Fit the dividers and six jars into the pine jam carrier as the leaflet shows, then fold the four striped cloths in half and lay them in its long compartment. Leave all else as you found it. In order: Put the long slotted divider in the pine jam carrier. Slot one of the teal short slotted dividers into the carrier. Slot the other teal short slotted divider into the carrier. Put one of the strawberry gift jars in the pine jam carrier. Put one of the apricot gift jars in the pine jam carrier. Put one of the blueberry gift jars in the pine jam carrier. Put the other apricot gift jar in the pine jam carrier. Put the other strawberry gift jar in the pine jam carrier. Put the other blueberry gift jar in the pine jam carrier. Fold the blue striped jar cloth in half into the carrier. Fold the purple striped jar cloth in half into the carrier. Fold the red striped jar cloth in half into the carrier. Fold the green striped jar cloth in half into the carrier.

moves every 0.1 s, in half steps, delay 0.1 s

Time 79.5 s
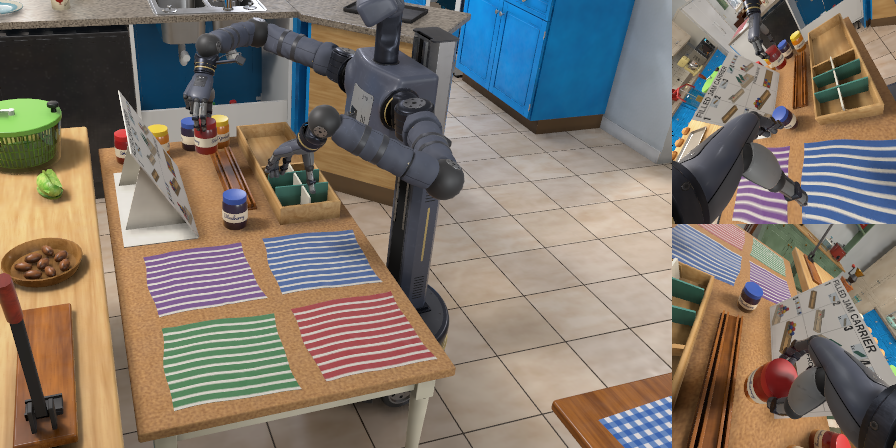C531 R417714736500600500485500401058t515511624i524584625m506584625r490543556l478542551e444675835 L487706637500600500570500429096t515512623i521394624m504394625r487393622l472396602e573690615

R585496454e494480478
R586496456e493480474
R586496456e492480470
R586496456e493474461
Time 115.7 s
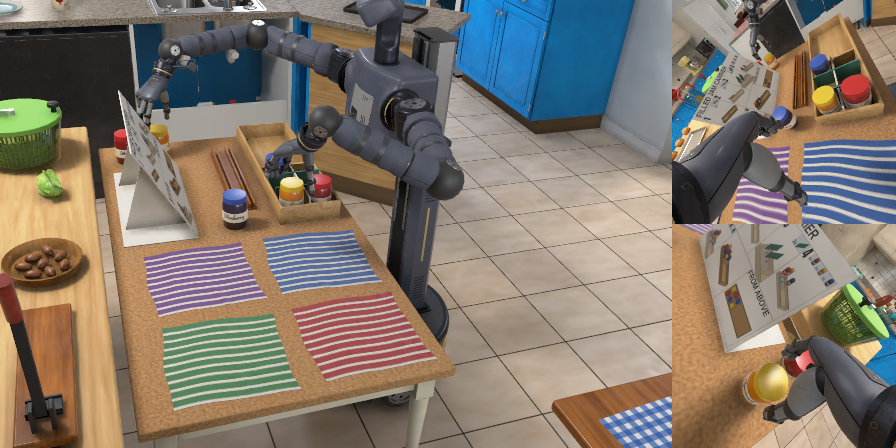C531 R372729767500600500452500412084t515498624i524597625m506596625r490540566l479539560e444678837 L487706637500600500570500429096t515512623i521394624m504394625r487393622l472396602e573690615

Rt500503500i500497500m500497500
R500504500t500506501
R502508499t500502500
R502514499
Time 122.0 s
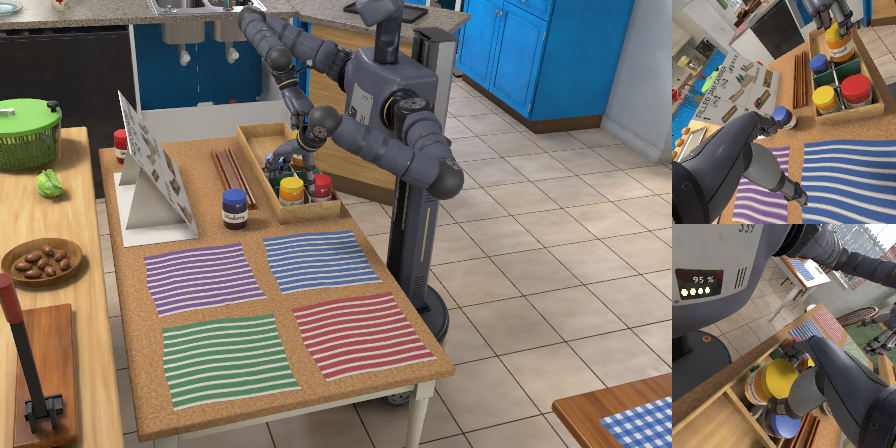C531 R489716729501600500563500423058t514510624i524583625m506584625r490543556l478542551e442662819 L487706637500600500570500429096t515512623i521394624m504394625r487393622l472396602e573690615

hold
Rt502524497i498488499m500488498
R498498501
R501502502
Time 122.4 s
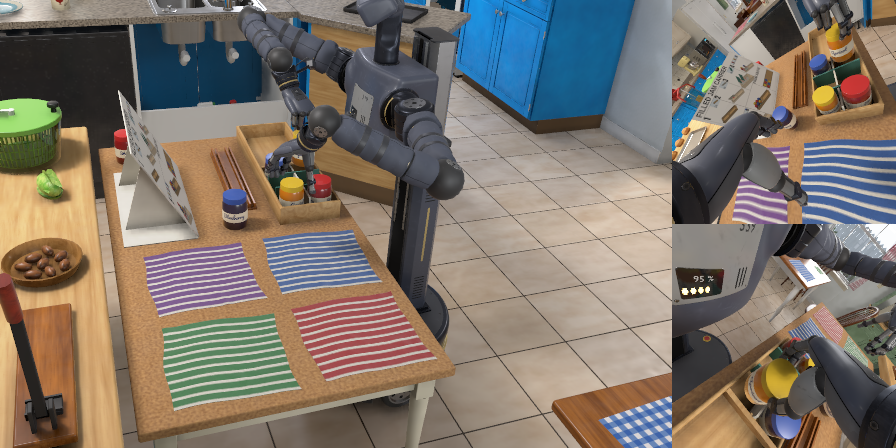C531 R489716729501600500563500423058t514510624i524583625m506584625r490543556l478542551e442662819 L487706637500600500570500429096t515512623i521394624m504394625r487393622l472396602e573690615

R501506502
R501510502
R500516503
R501522502
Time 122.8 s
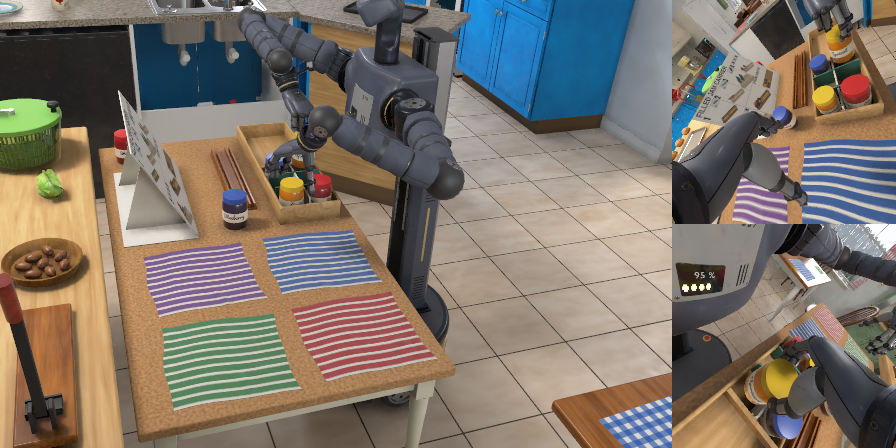C531 R489718729500600500563500423058t514510624i524583625m506584625r490543556l478542551e441662819 L487706637500600500570500429096t515512623i521394624m504394625r487393622l472396602e573690615

R500526500
R500526500
R501526502
R501526502
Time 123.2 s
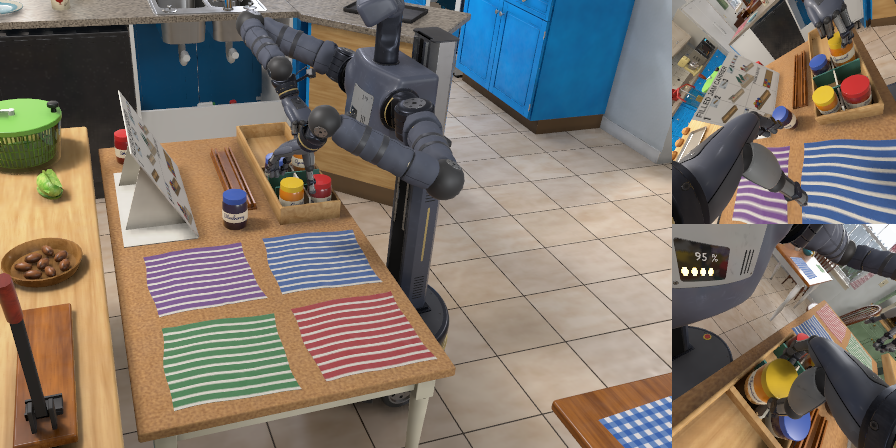C531 R489724729501600500563500423058t514510624i524583625m506584625r490543556l478542551e440665819 L487706637500600500570500429096t515512623i521394624m504394625r487393622l472396602e573690615

R500526500e498504494
R500526500
R500524500
R501520502t503524497
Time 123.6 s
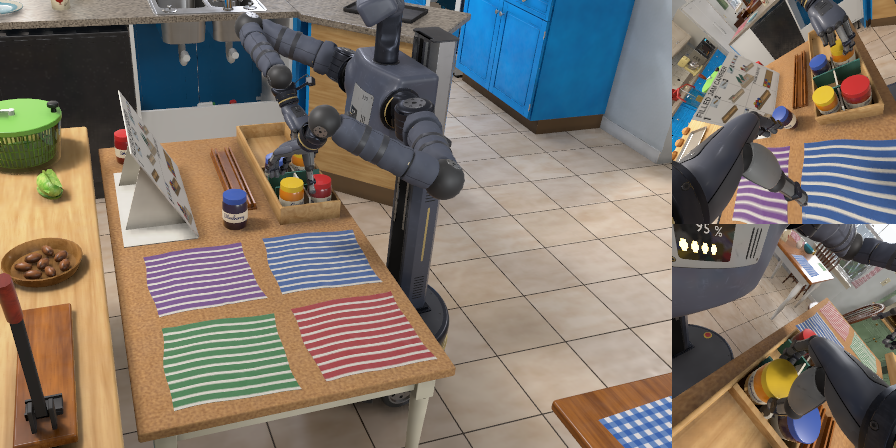C531 R489730729500600500563500423058t514510624i524583625m506584625r490543556l478542551e440667817 L487706637500600500570500429096t515512623i521394624m504394625r487393622l472396602e573689615

R501512502
R501506502
R500502500
hold
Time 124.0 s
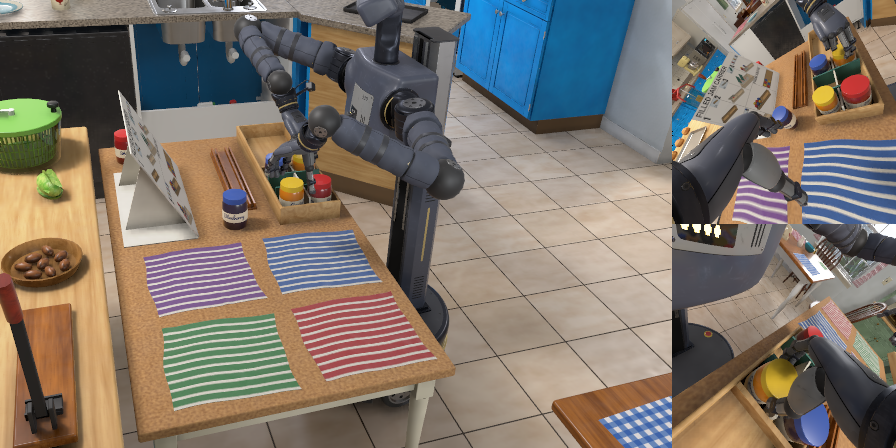C531 R489734729501600500563500423058t515510625i524583625m506584625r490543556l478542551e439669817 L487706637500600500570500429096t515512623i521394624m504394625r487393622l472396602e573689615

hold
R500500500t500512499i499494500m500494499
Rt499500500i500499500m500499500
Rt500499500i500501500m500501500
Rt500498500i500503500m500503500
Rt500497500i500504500m500504500
Rt500493500i500507500m500507500r500499502l500499501
Rt500494500i500504500m500504500r500500504l501498503
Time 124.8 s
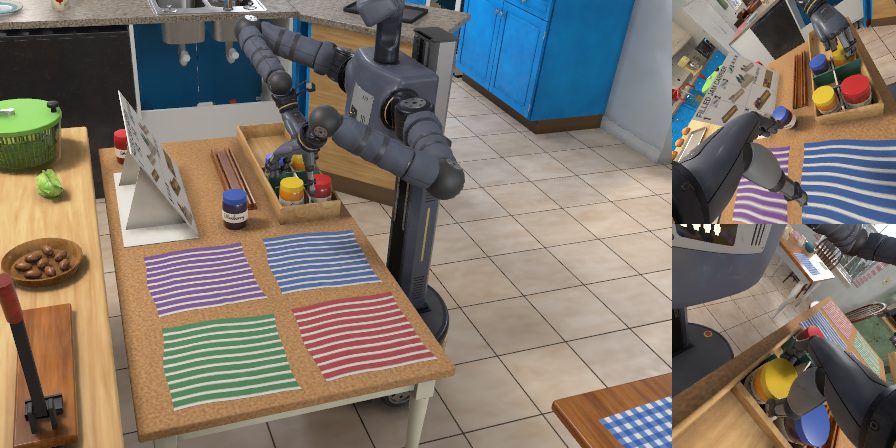C531 R489734729500600500563500423065t515507625i524587626m506587625r490543556l478542551e439669817 L487706637500600500570500429096t515512623i521394624m504394625r487393622l472396602e574689615

Rt500497500m500502500r500499504l501498505
Rl500499503
Rr500497504l500500502
Rr500498504l500500502
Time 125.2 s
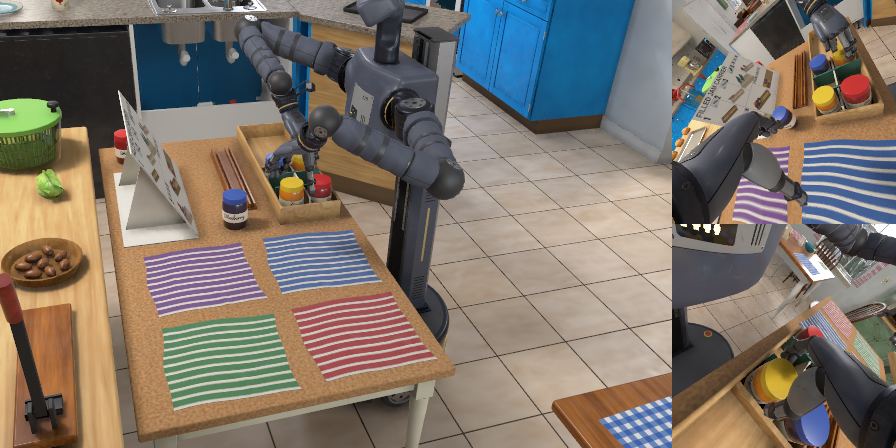C531 R489734729500600500563500423074t515502625i524591626m506591625r490542561l479539555e439669817 L487706637500600500570500429096t515512623i521394624m504394625r487393622l472396602e574689615

Rr500499504
Rl500500502
R500496500r500500502
R500488500l501500502
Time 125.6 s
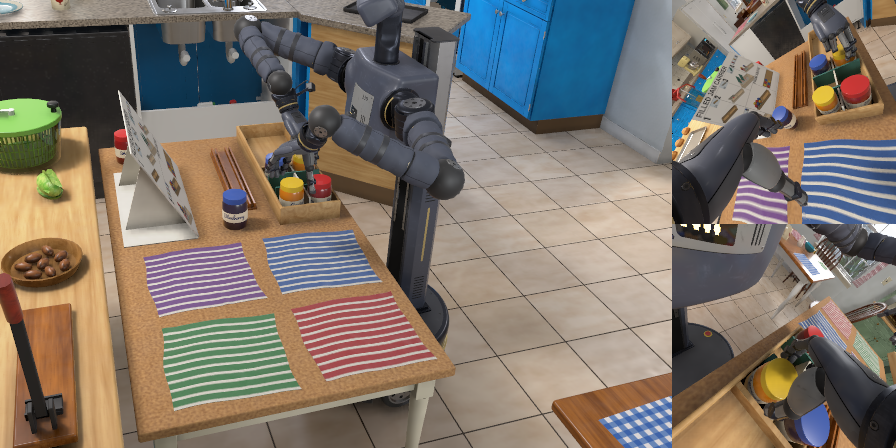C531 R489734729500600500563500423074t515502625i524591626m506591625r490540565l478539558e439669817 L487706637500600500570500429096t515512623i521394624m504394625r487393622l472396602e573689615

R500470500
R500452500
R491442505500504500500e513474521
R475438511500510500500
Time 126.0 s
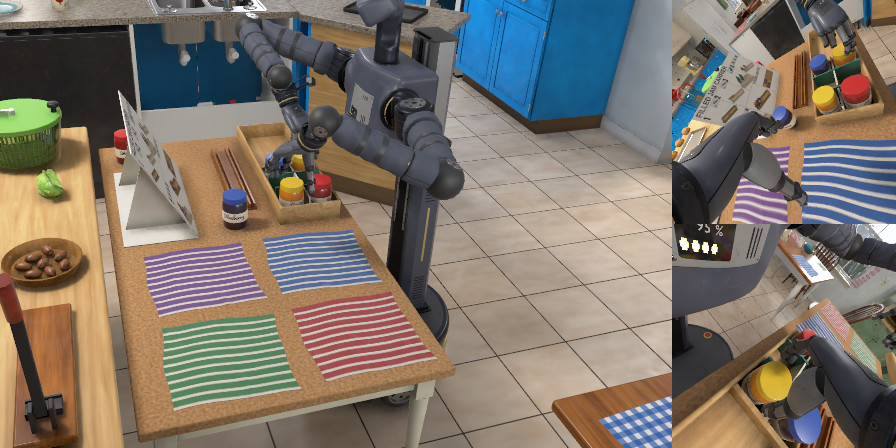C531 R489728729500600500563500423074t515502625i524591626m506591625r490540566l479539559e440667818 L487706637500600500570500429096t515512623i521394624m504394625r487393622l472396602e573689615

R451452519500518500500
R423478528500528500500
R407496534500534500500t500499500i500501500m500501500
R403500535502536499500e525516568
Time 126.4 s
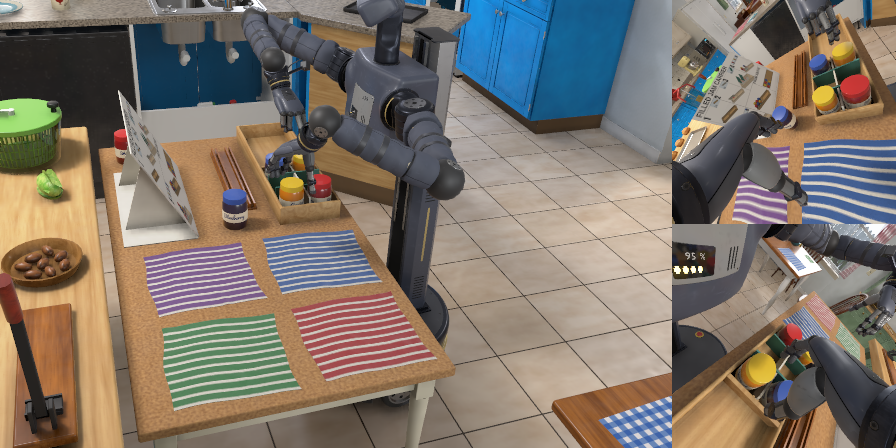C531 R479718733500600499552499415074t515502625i524591626m506591625r490540566l479539559e444665829 L487706637500600500570500429096t515512623i521394624m504394625r487393622l472396602e573690615

R403498535500536500500t500499500i500502500m500502500e527512558
R404498534501536502500e525512550
R404500536501536502500t500499500i500502500m500502500e524514545
R404500536501536502500t500499500e522512537
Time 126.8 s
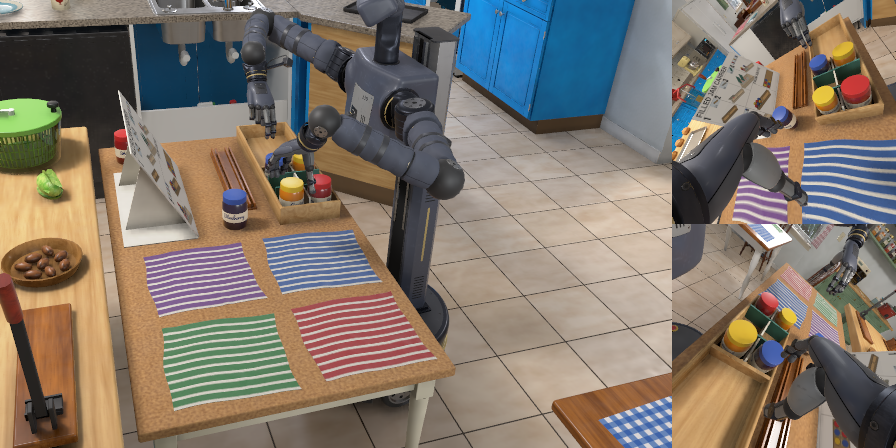C531 R458718740501600500528499404077t515501625i524593626m506593625r490540566l479539559e449669842 L487706637500600500570500429096t515512623i521394624m504394625r487393622l472396602e573690615

R403500535501536502500t500498500i500502500m500502500e518508529
R404498534500536500500
R404498534500536500500t500498500i500502500m500502500
R404500536501536502500i500501500m500501500
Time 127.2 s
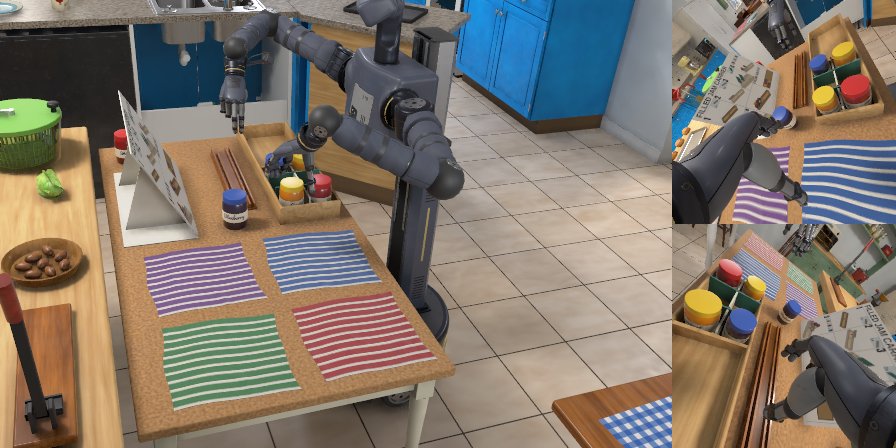C531 R437718748501600500501500400081t515499625i524595626m506595625r490540566l479539559e453671849 L487706637500600500570500429096t515512623i521394624m504394625r487393622l472396602e573690615

R403500535501536502500i500501500m500501500
R404498534500536500500
R407498534500536500500e499494496
R410500531501536502500
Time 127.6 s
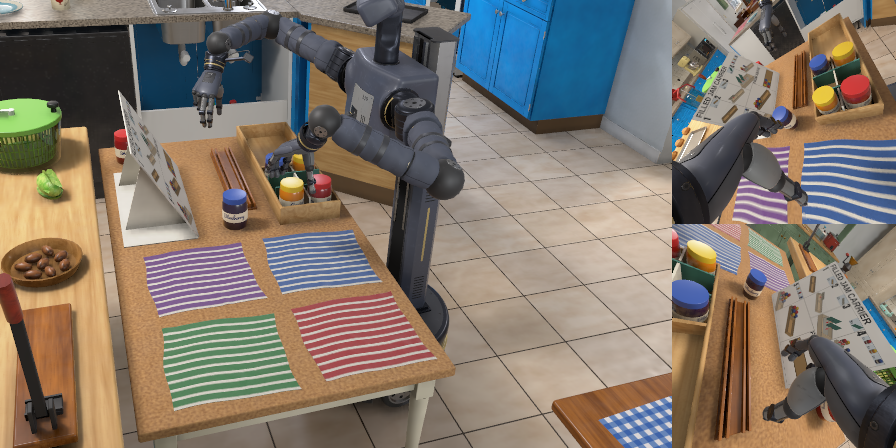C531 R416718756501600500474500403084t515497625i524596626m506596626r490540566l479539559e454673851 L487706637500600500570500429096t515512623i521394624m504394625r487393622l472396602e573690615

R415498524500536503500
R421500519500536503500
R427500514501536502500
R428500512501536502500
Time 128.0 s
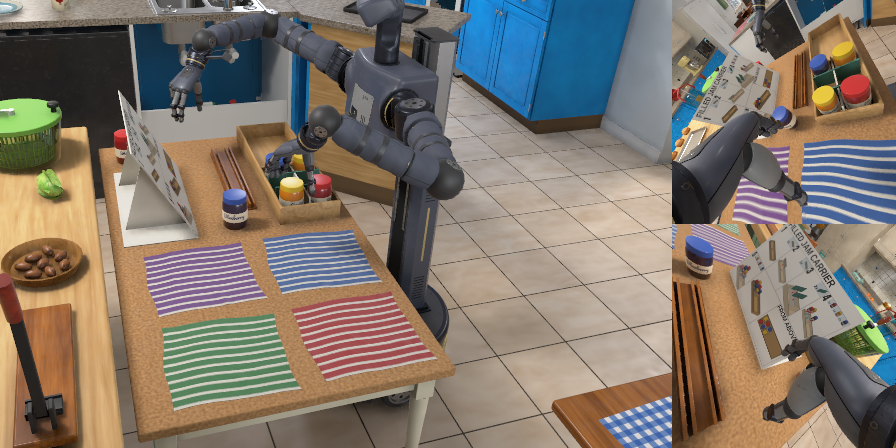C531 R397718761501600500449500414084t515497625i524596626m506596626r490540566l479539559e453672849 L487706637500600500570500429096t515512623i521394624m504394625r487393622l472396602e573690615

R428498512500536500500
R428500512500536500500e485484471
R426502507501536502500e481480461
R421500498500536503500
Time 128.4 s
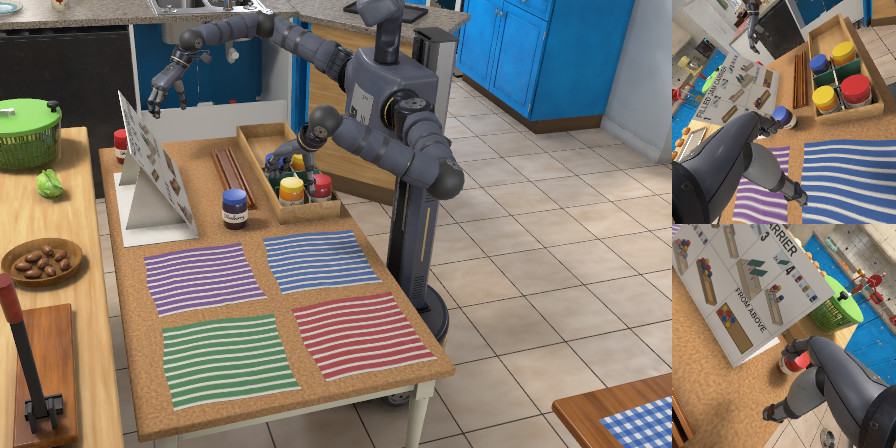C531 R382718764501600500428501431084t515497625i524596626m506596626r490540566l479539559e449670843 L487706637500600500570500429096t515512623i521394624m504394625r487393622l472396602e573690615

R415500482498536501500
R408502469500536500500
R408506461501534502500
R413512462501532502500e469508392
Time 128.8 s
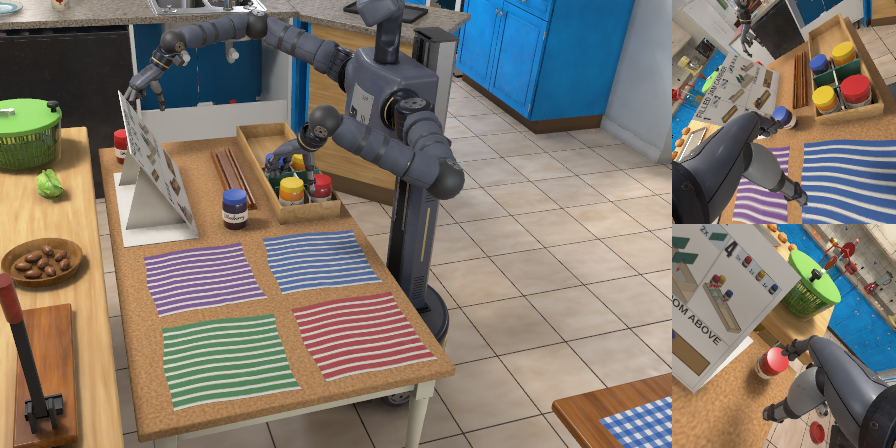C531 R363718761501600499412501452084t515497625i524596626m506596626r490540566l479539559e443668828 L487706637500600500570500429096t515512623i521394624m504394625r487393622l472396602e573690615

R437526470501524502500e479514412
R468544485500512503500
R492548497
R500536503
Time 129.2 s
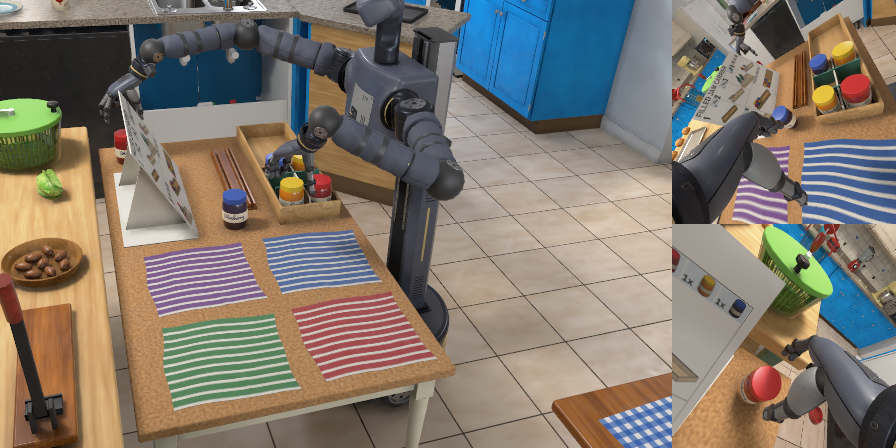C531 R350724755501600500405501468084t515497625i524596626m506596625r490540566l479539559e437671811 L487706636500600500570500429096t515512623i521394624m504394625r487393622l472396602e573690615

R500518500500500500500
R502508499
hold
hold
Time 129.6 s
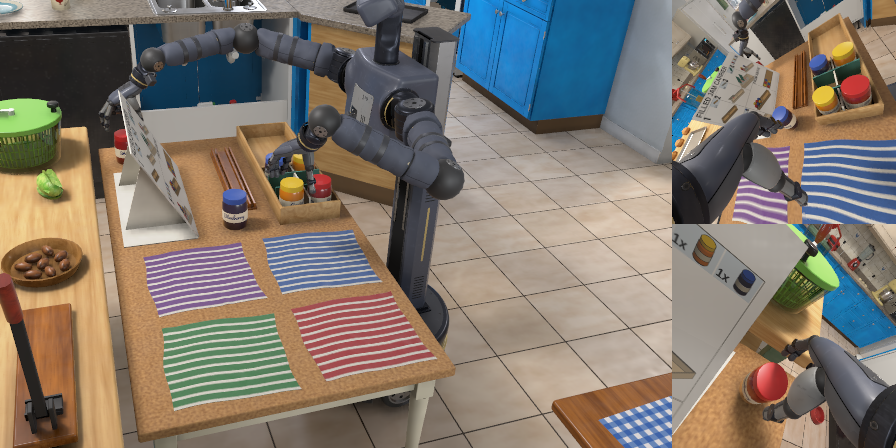C531 R350729755500600500405500468084t515497625i524596626m506596625r490540566l479539559e437673811 L487706637500600500570500429096t515512623i521394624m504394625r487393622l472396602e573690615

hold
hold
R500502500t500503500i500497500m500497500
R500508500t500505501i500498500m500498500r500500499
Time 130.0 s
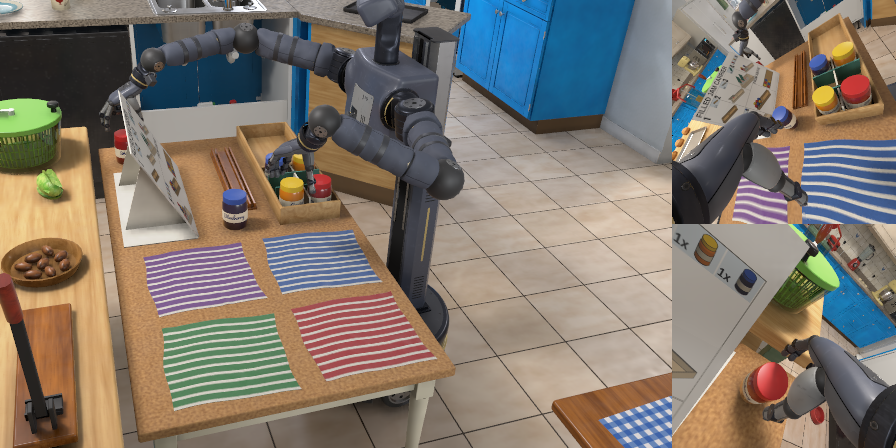C531 R350729755500600500405500468083t515498625i524596626m506596625r490540566l479539559e437673811 L487706637500600500570500429096t515512623i521394624m504394625r487393622l472396602e573690615

R500516500t500502500i500498500m500498500
R500520500t500505500i500498500m500497500
R500522500t500512501i500494501m500494500r500500498l500500498
R502524499t500501500i500499500m500499500r500501500l500499500
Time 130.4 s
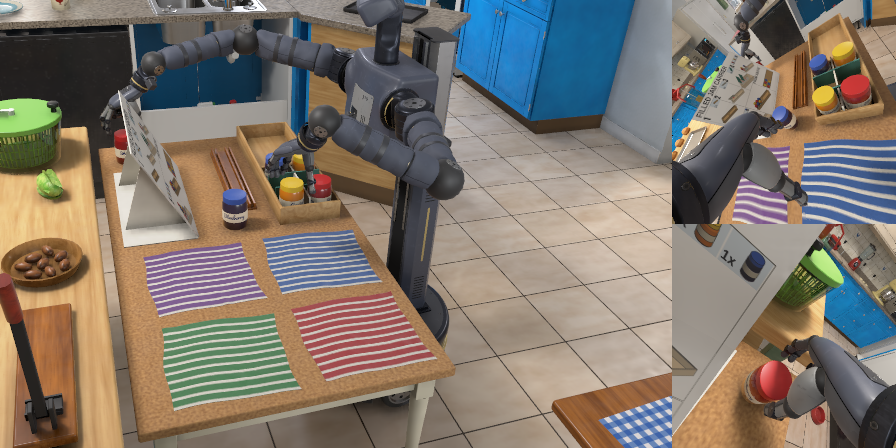C531 R350733755500600500405500468074t515503625i524593626m506592625r490540566l479539559e437675811 L487706637500600500570500429096t515512623i521394624m504394625r487393622l472396602e573690615

R502518499t500495499i500502500m500502500r500500501l500500501
R500510500i500503499
R500504500
hold
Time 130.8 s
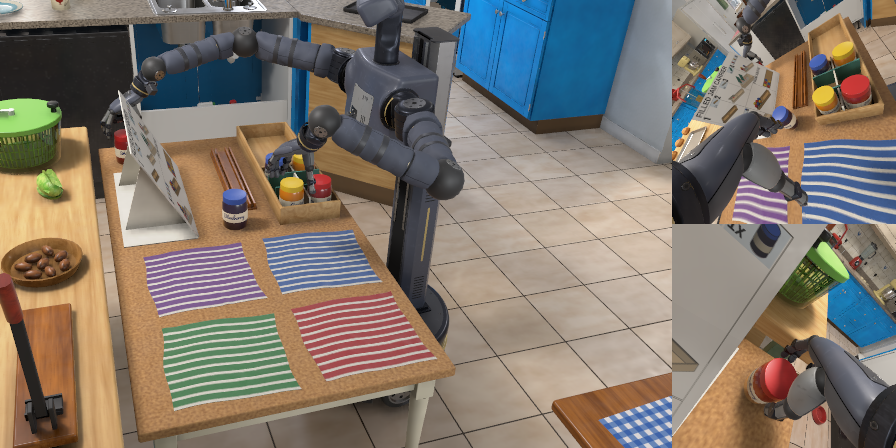C531 R350736755500600500405500468076t515501624i524593626m506593625r491540566l479539560e437676811 L487706637500600500570500429096t515512623i521394624m504394625r487393622l472396602e573690615

Rt500499500
hold
Rt500505500i500495500m500496500
Rt500513500i500487500m500488500
Ri500487500m500488500
Rt500506500i500494500
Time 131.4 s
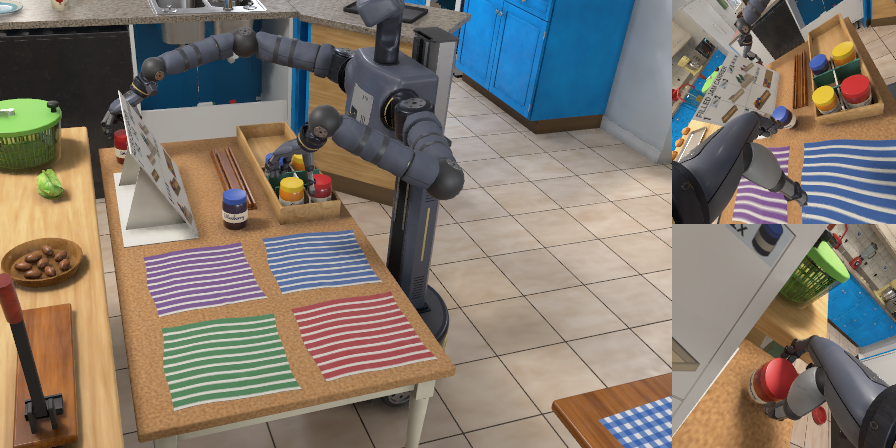C531 R350736755500600500405500468066t515506624i524587625m506588626r491540566l479539560e436677811 L487706637500600500570500429096t515512623i521394624m504394625r487393622l472396602e573690615

Rt500504500i499499500m500500499r500500499l500500499
Rt501514499i499495500m500497499r500500497l500500497
Rt501523498i499490500m500492498
Rt501521498r500500497l501500497
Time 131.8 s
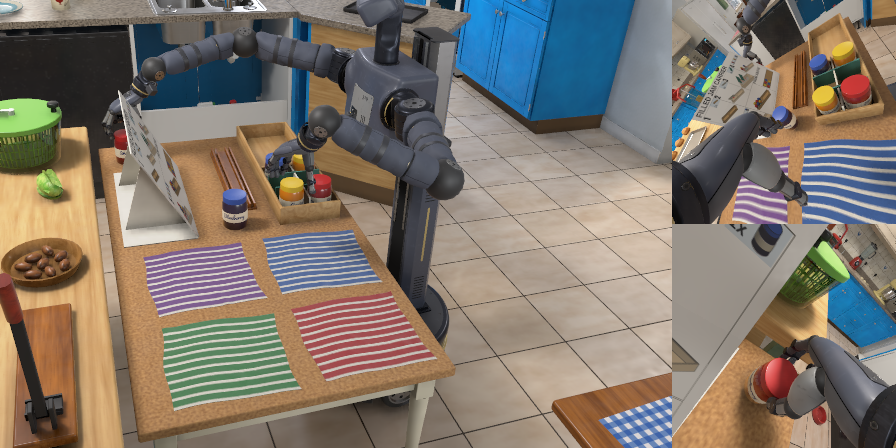C531 R350736755500600500405500468059t515510624i524585625m506585625r491540564l479539558e436677811 L487706637500600500570500429096t515512623i521394624m504394625r487393622l472396602e573690615

Rt502523497i499485499m500487498r500500497
Rl501501498
Rr500500497l500501498
Rl500500498
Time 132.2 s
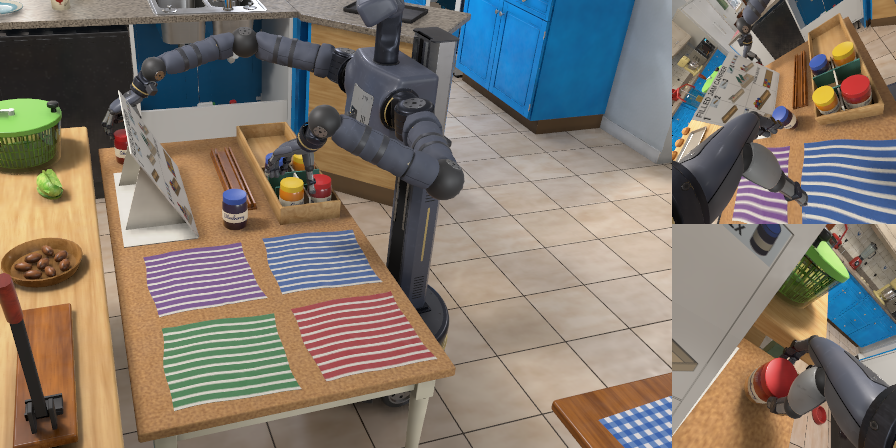C531 R350736755500600500405500468058t515511625i524584626m506584625r491540561l479540555e437677811 L487706637500600500570500429096t515512623i521394624m504394625r487393622l472396602e573690615

Rr499500497l500500498
hold
hold
R500492500r500501499l500501498
R500480500
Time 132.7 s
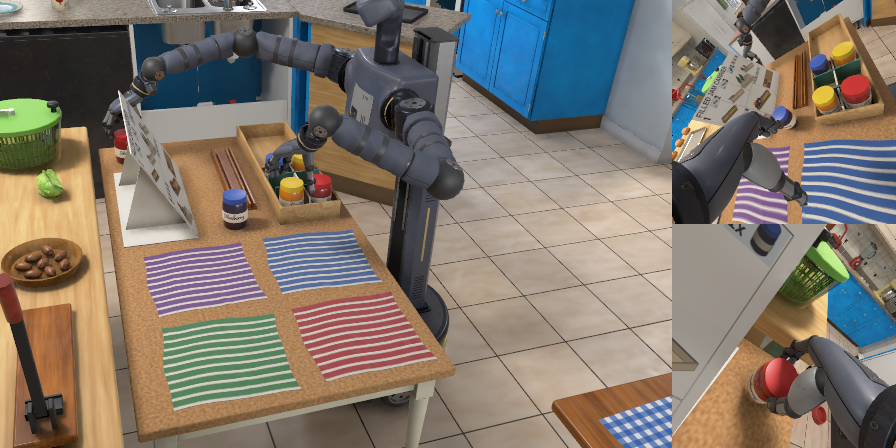C531 R350736755500600500405500468058t515511625i524584626m506584625r490540558l479540553e437677811 L487706637500600500570500429096t515512623i521394624m504394625r487393622l472396602e573690615

R500458500
R500436500r500502499l500501499e506468498
R503414500e506460495
R503398500e509460495
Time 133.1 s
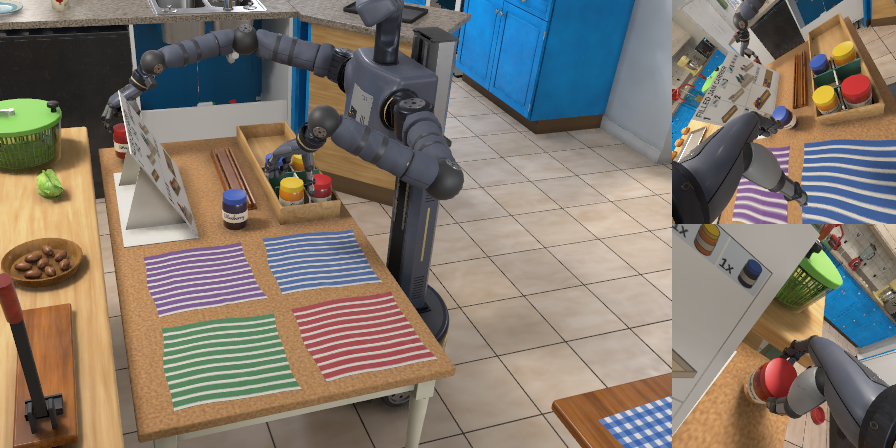C531 R350729755501600500405500468058t515511625i524584626m506584625r490541557l478541551e437673811 L487706637500600500570500429096t515512623i521394624m504394625r487393622l472396602e573690615

R511402504500498500500e511460504
R526420509500494500500e514460522
R557452516500488500500
R583478525500484500500
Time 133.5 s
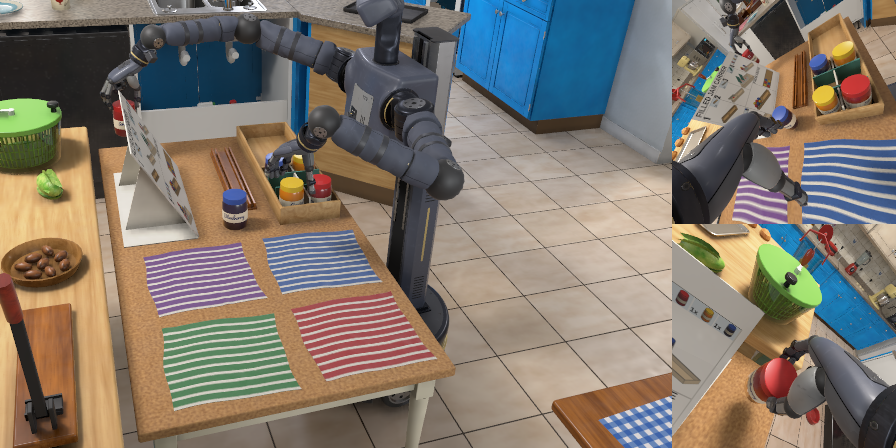C531 R352710756500600500406500466058t515511625i524584626m506584625r490542556l478542550e439665813 L487706636500600500570500429096t515512623i521394624m504394625r487393622l472396602e573690615

R599492530500480500500
R600494529500480500500e538496595
R599496519499480498500e537498579
R596496503499482498500e533500562
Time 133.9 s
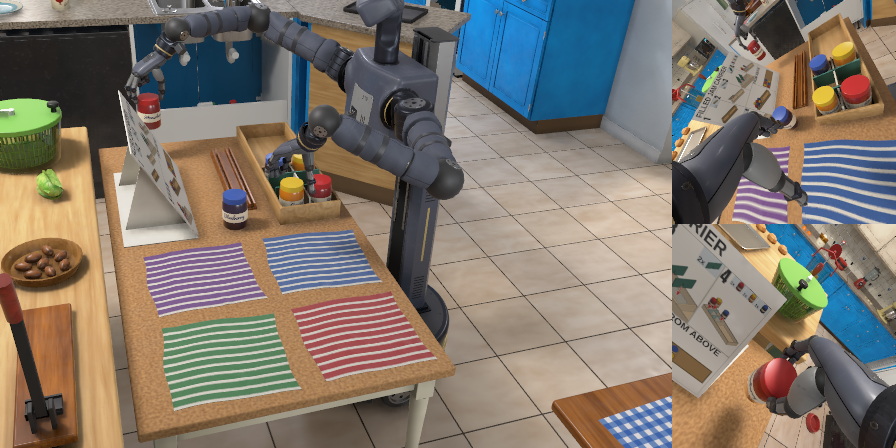C531 R371707762499600500411500454058t516511625i524584626m506584625r490542556l478542550e447662833 L487706637500600500570500429096t515512623i521394624m504394625r487393622l472396602e573690615

R592496478500486497500e520498535
R589496456502488499500e509492511
R589498443500488500500e506484498
R587498442499488498500
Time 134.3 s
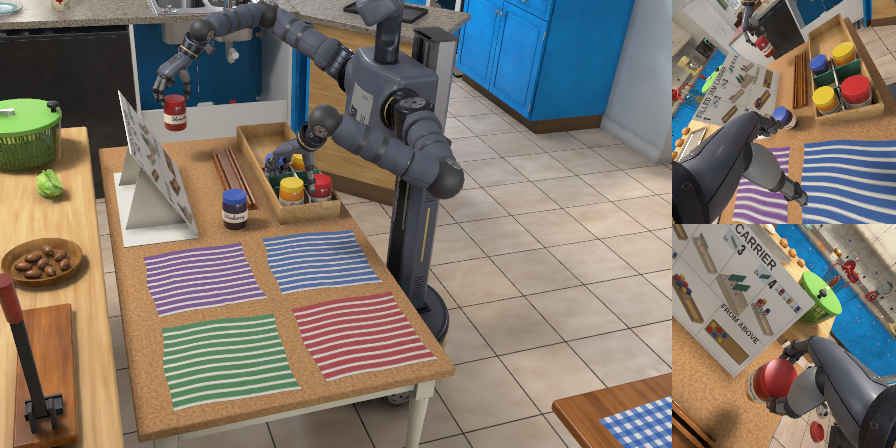C531 R391707758500600500417500445058t516511625i524584626m506584625r490542556l478542550e452661842 L487706637500600500570500429096t515512623i521394624m504394625r487393622l472396602e573689615

R587496445499490498500
R587496445502490499500
R587496445500488500500e496476474
R587496445499488498500e496474471
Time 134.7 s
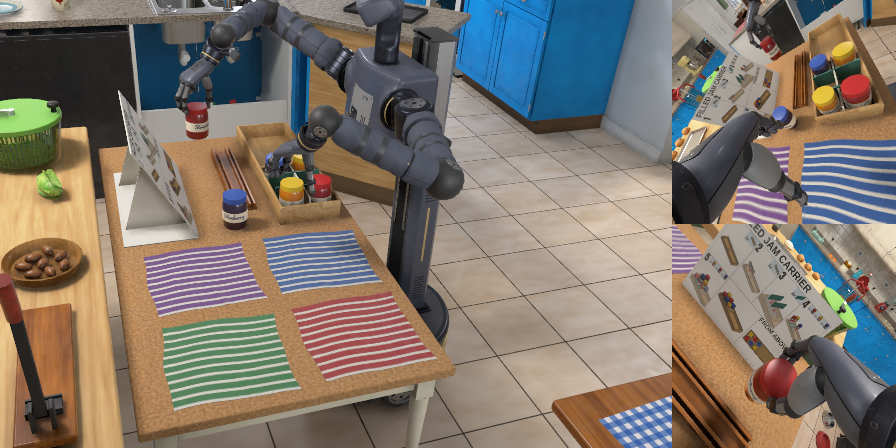C531 R410707746500600500421500438058t516511625i524584626m506584625r490542556l478542550e451658839 L487706637500600500570500429096t515512623i521394624m504394625r487393622l472396602e573690615

R587496445499490498500e495474464
R587498445500490500500e494472457
R586498446500490500500e496470453
R586496446500490500500e495470449
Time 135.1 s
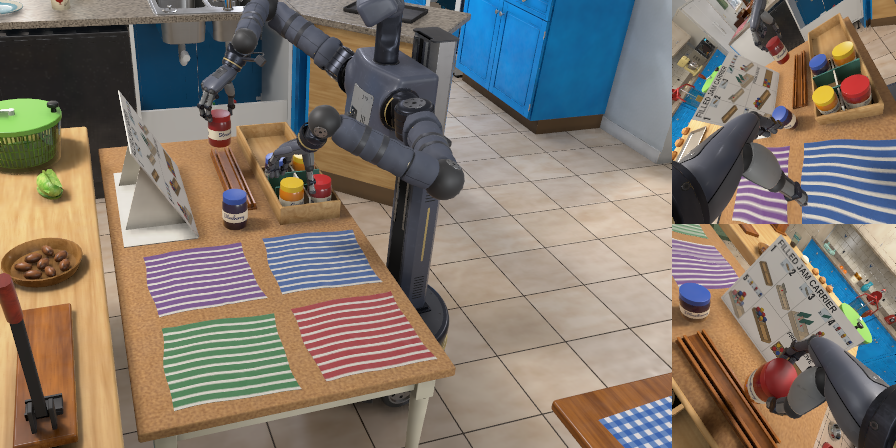C531 R429707734500600500427500432058t516511625i524584626m506584625r490542556l478542550e450652832 L487706637500600500570500429096t515512623i521394624m504394625r487393622l472396602e573690615

R587496445499490498500e496470445
R587498445499488498500e498470438
R586498446500488500500t500524496m500489498r499501499e502470432
R586496446500490500500e506470428
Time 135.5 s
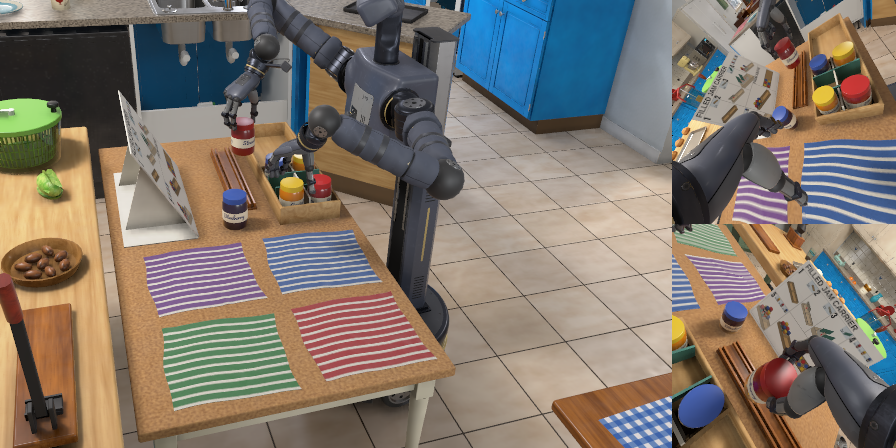C531 R447707722500600500432500426058t516511625i524584626m506584625r490542556l478542550e450645819 L487706637500600500570500429096t515512623i521394624m504394625r487393622l472396602e573689615

R587496445500490500500e509470425
R586498446500490500500e512472423
R583502449499490498500e515476423
R574508454499490498500e515484429
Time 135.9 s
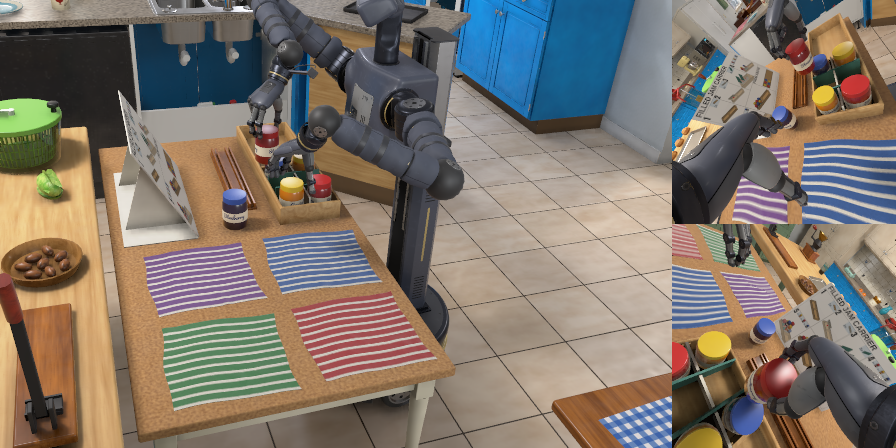C531 R465707710500600500438500422058t515511624i524584626m506584625r489543556l478542550e451639803 L487706637500600500570500429096t515512623i521394624m504394625r487393622l472396602e573690615

R546526470e506498447
R518542490e495512467
R501538502e491514484
R500524503e495510491
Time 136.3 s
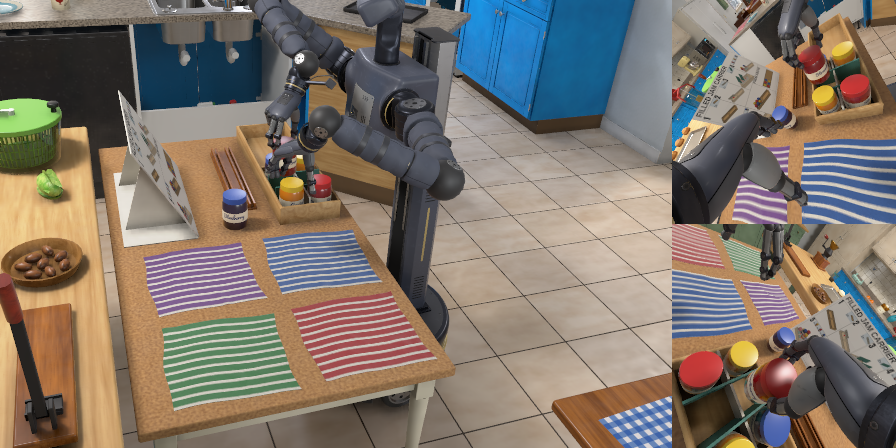C531 R476713703500600500441500419058t514511624i524584626m506584625r489543556l478542550e453638791 L487706636500600500570500429096t515512623i521394624m504394625r487393622l472396602e573690615

R500510500e499504496
Rt503524496
R500496500
hold
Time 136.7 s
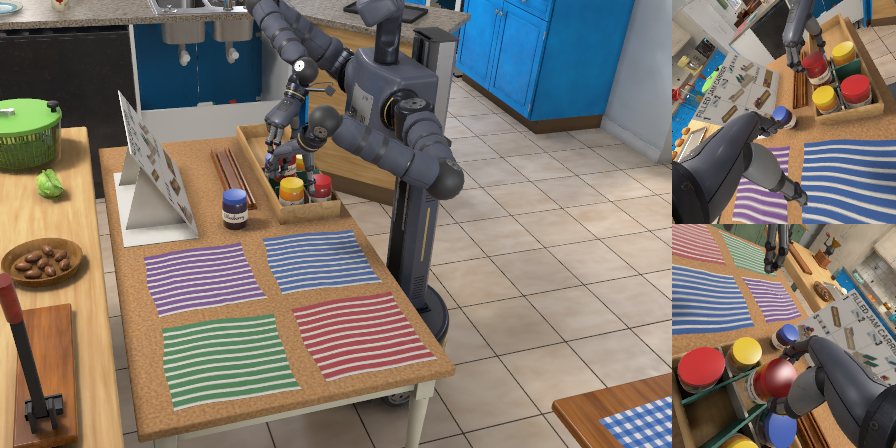C531 R476717703500600500441500419058t515511624i524584626m506584625r489543556l478542550e452639789 L487706637500600500570500429096t515512623i521394624m504394625r487393622l472396602e573690615

hold
hold
R501496502
hold
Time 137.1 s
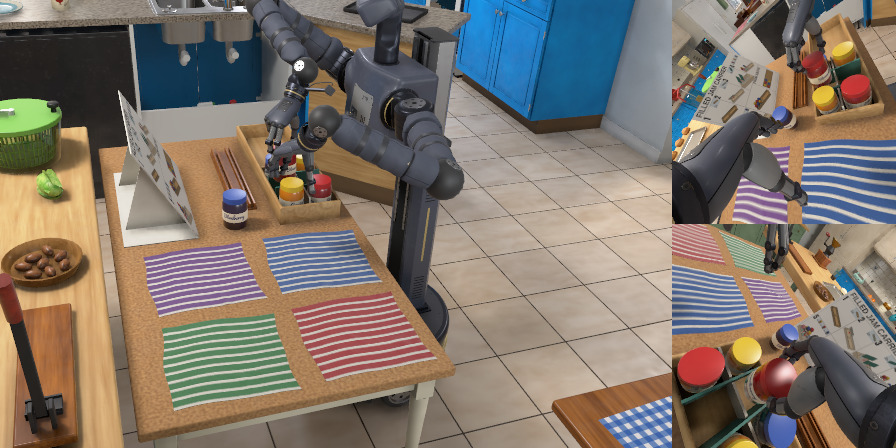C531 R476717703500600500441500419058t516511624i524584626m506584625r489543556l478542550e452639789 L487706637500600500570500429096t515512623i521394624m504394625r487393622l472396602e573690615

hold
R501500502
R501502502
R501508502
R500514503
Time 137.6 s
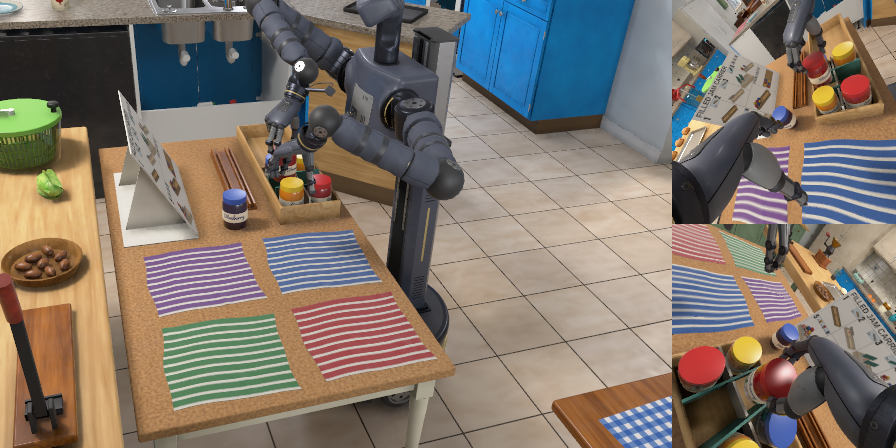C531 R476717703500600500441500419058t516511624i524584626m506584625r489543556l478542550e452640789 L487706637500600500570500429096t515512623i521394624m504394625r487393622l472396602e573690615

R500520503
R500524500
R500526500
R500526500
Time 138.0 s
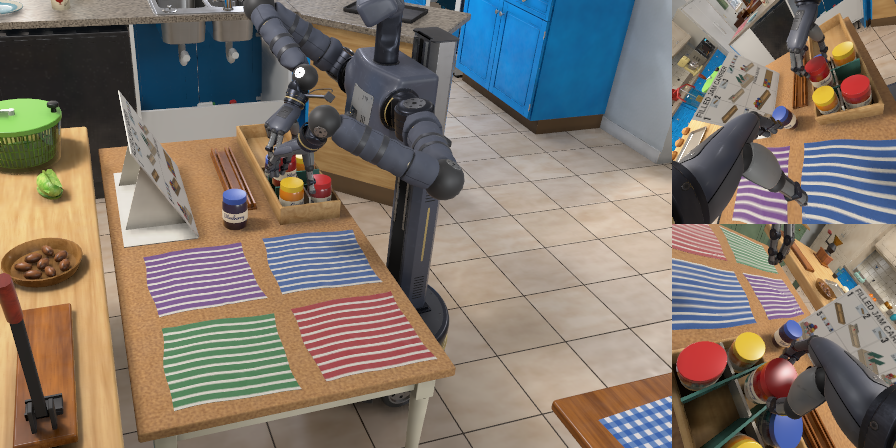C531 R476722704500600500441500419058t516511624i524584626m506584625r489543556l478542550e451642788 L487706637500600500570500429096t515512623i521394624m504394625r487393622l472396602e573690615

R501526502
R501526502
R501526502t501524496e497510487
R500526500e497510487
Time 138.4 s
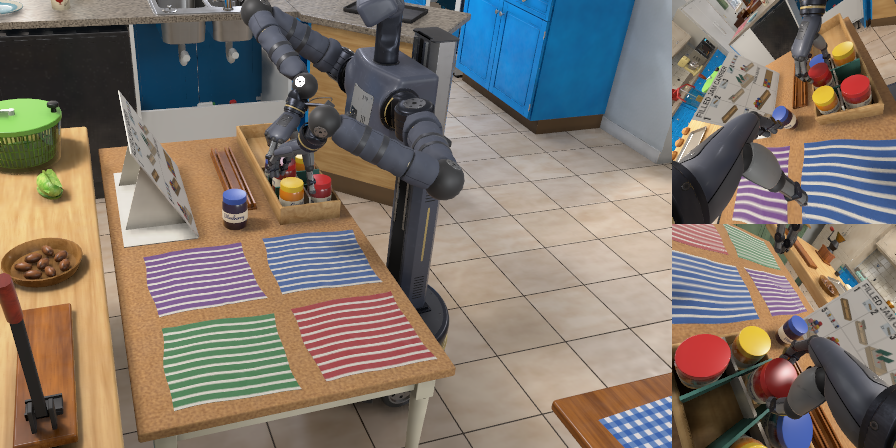C531 R476729704500600500441500419058t516511624i524584626m506584625r489543556l478542550e449645785 L487706637500600500570500429096t515512623i521394624m504394625r487393622l472396602e573690615

R500522500e495512488
R501516502e496510493
R501508502
R501504502
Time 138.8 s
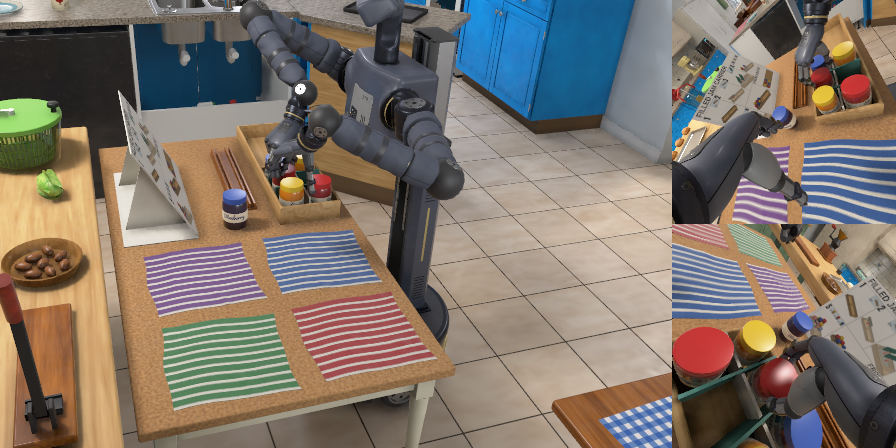C531 R476733704500600500441500419058t515511624i524584626m506584625r489543556l478542550e448648783 L487706637500600500570500429096t515512623i521394624m504394625r487393622l472396602e573690615

R500500500
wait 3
R500500500t500512499i499493499m500494499
Rt500499500i500499500m500499500
Rt500499500i500502500m500502500
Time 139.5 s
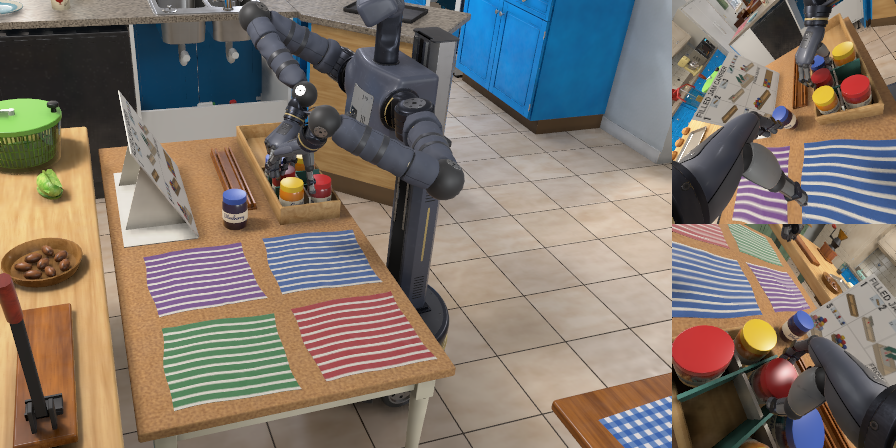C531 R476734704500600500441500419059t515510624i524584625m506584625r489543556l478542550e448648782 L487706637500600500570500429096t515512623i521394624m504394625r487393622l472396602e573690615

Rt500498500i500503500m500503500
Rt500497500i500504500m500504500
R501500502t500493500i500506500m500505500r500499502l500499501
Rt500495500i500503500m500503500r500498506l501498505
Rt500498500r500499504l500499504
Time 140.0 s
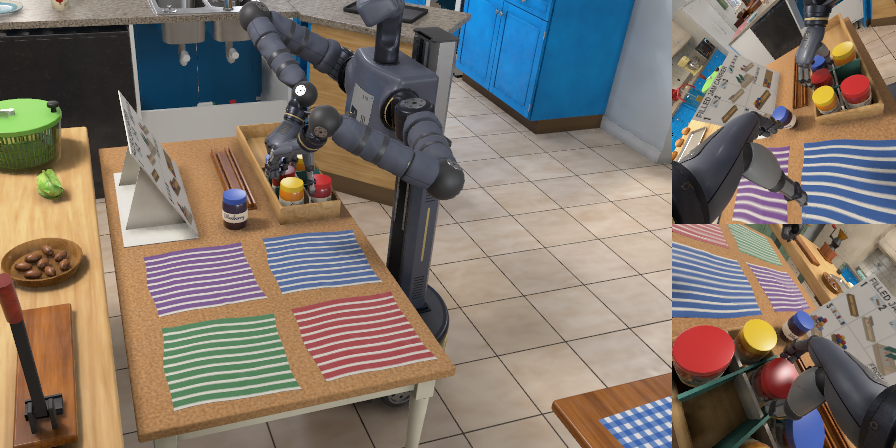C531 R476734704500600500441500419071t515504624i524591626m506590626r490542557l478541551e448648782 L487706637500600500570500429096t515512623i521394624m504394625r487393622l472396602e573690615

Rr501497504l501498504
Rr501498504l501499504
Rl501499504
Rr500500502
